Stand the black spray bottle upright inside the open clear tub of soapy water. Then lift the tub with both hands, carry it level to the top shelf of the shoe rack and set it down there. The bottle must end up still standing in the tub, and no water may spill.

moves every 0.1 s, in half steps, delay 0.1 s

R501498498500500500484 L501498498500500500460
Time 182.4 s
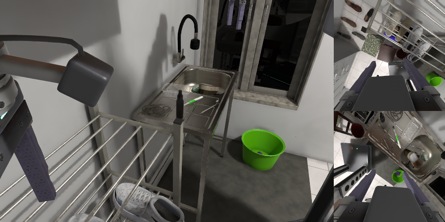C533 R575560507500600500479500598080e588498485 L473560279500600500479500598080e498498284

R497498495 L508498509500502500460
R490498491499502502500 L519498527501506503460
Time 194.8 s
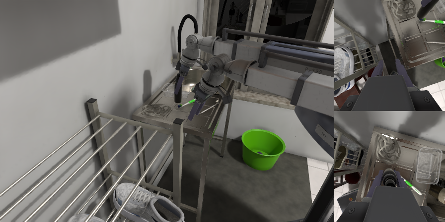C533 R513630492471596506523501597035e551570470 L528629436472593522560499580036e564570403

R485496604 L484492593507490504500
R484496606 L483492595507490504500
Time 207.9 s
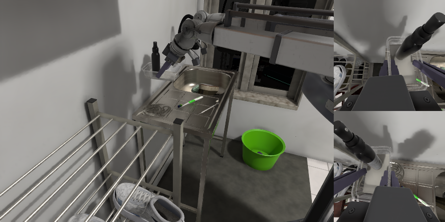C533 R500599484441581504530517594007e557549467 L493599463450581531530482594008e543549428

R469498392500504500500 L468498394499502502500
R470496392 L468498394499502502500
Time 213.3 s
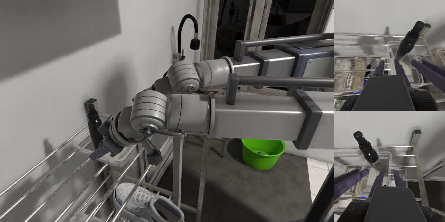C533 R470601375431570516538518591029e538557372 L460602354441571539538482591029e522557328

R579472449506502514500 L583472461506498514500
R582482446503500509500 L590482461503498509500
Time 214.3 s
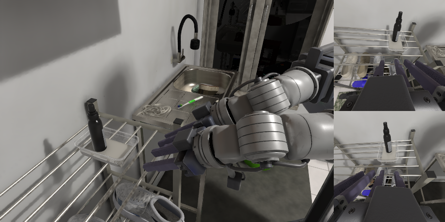C533 R502593354422559522538518591029e571557355 L495594338430559541538482591029e563557314

R500500500
hold
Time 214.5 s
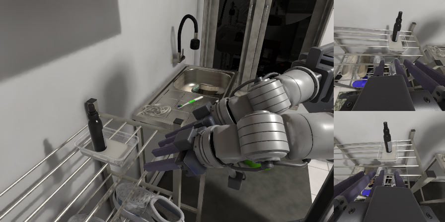C533 R502594354422559522538517591029e571557355 L495594338430559541538482591029e564557314

hold
hold
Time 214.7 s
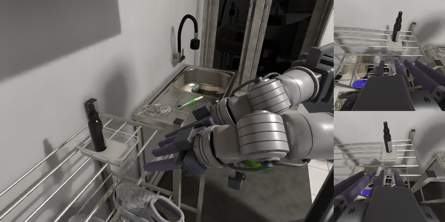C533 R502594354422559522538518591029e571557355 L495594338430559541538483591029e564557314

hold
hold
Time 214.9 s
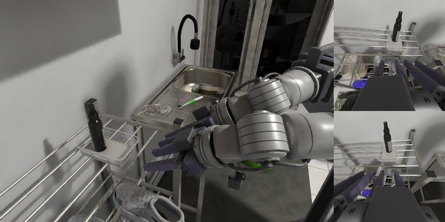C533 R502594354422559522538518591029e571557355 L495594338430559541538483591029e564557314

hold
hold
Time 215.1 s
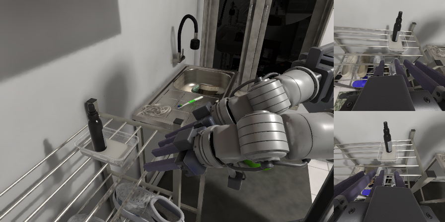C533 R502594354422559522538518591029e571557355 L495594338430559541538482591029e564557314

hold
hold
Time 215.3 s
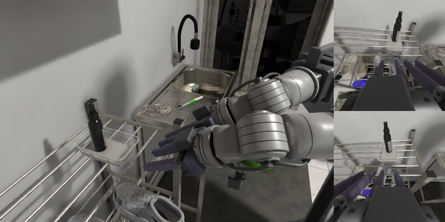C533 R502594354422559522538518591029e571557355 L495594338430559541538482591029e564557314

hold
hold
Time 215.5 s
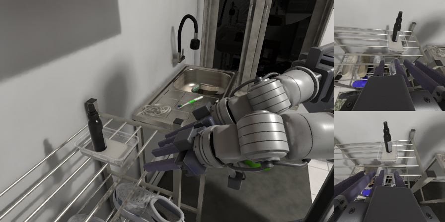C533 R502594354422559522538518591029e571557355 L495594338430559541538482591029e564557314

hold
hold
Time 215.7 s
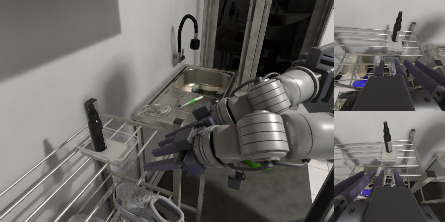C533 R502594354422559522538518591029e571557355 L495594338430559541538482591029e564557314

hold
hold
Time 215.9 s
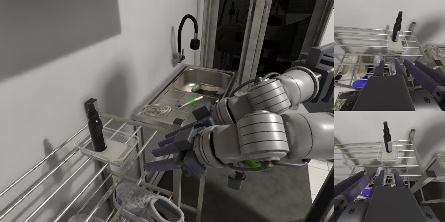C533 R502594354422559522538518591029e571557355 L495594338430559541538482591029e564557314

done
